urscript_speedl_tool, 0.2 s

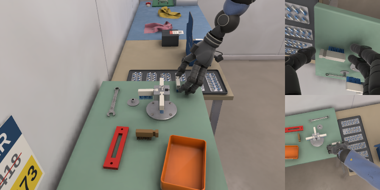R 138 446 687, -49 87 2, 7 7 -100, 82, tips 0 -52 177, 15 52 178, -15 51 178. Base. Camera 1360, -3 59 80, 100 5 0

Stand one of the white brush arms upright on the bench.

speedl(in_tool([-0.033, -0.006, -0.051, 0.00, 0.00, 0.00]), a=5)
rq_move(111)
set_thumb([0.000, 0.000, 0.000])
set_index([0.000, 0.006, 0.004])
set_middle([0.000, 0.000, 0.000])
set_base([0.000, 0.000, 0.00])
